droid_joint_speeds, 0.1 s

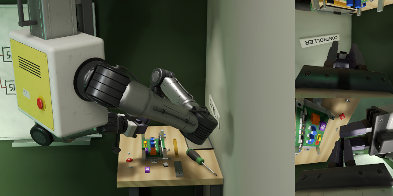R joints 57 8 -70 95 82 -98 -12, 392 78 175, -39 19 -90, -92 -10 37, 7. L joints 7 23 -63 130 -47 -87 52, 371 78 144, 92 10 -37, -2 98 21, 27. Torso joints 456. Base. Camera -624 -1296 884, 56 75 -34, 80 -61 -2

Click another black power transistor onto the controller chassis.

[0.03, 0.01, 0.02, 0.01, 0.03, -0.03, 0.01, 1.00, -0.04, -0.02, -0.03, 0.09, -0.06, -0.07, -0.06, 0.71, 0.000, 0.000, 0.000, 0.00]
